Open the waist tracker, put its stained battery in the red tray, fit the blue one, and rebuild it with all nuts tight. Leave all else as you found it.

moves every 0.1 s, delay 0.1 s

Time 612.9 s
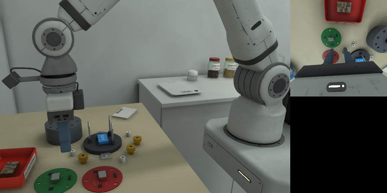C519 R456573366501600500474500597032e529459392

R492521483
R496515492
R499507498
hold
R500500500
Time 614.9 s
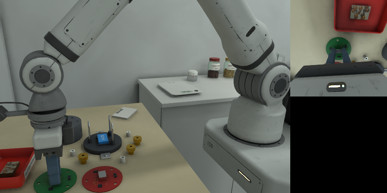C519 R453586359500600500473500596021e519467385

R500499500
R500491500
R500479500
R501468501
R502462503
R507464515
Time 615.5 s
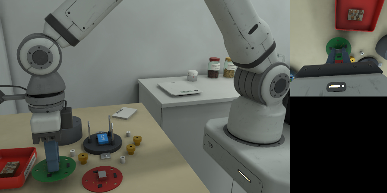C519 R453576359500600500473500596021e523464386

R515470529
R520477540
R522484545
R523489547
R523492548
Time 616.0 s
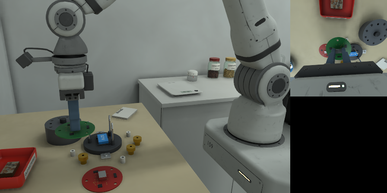C519 R462563378500600499473500596021e536454396

R522498544
R519504537
R512510525
R506514513
R502511505
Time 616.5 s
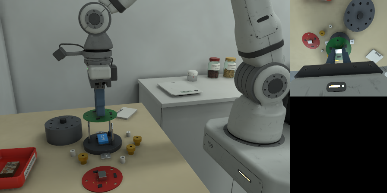C519 R472564397500600500473500596021e546449405

hold
R501500500500501500500
hold
R500500500
hold
R500502500
